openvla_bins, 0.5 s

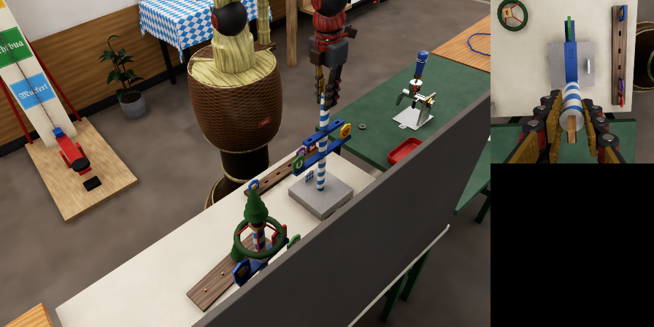R 223 -179 1012, 12 70 70, -62 -50 61, 23. Base. Camera 1012, -10 -71 -69

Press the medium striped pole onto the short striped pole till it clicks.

129 131 131 128 128 128 0 128 128 128
